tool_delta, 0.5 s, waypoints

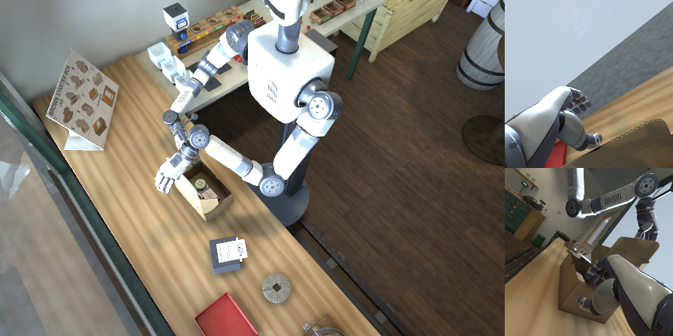R -234 1360 846, 34 75 -57, 37 -66 -65, 36, tips 15 21 124, 21 72 125, 4 73 125, -13 73 121, -28 75 109. L -289 1144 616, -19 97 -17, 72 26 64, 57, tips 15 -11 124, 21 -83 125, 4 -83 125, -13 -83 121, -28 -85 110. Base. Camera 2244, 1 86 51, 100 -2 0

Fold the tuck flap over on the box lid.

R500494506499499500501t500500500i500499500m500501500r500500500l500500500 L500501499500500500501t500500500m500499500r500500500 B500500500
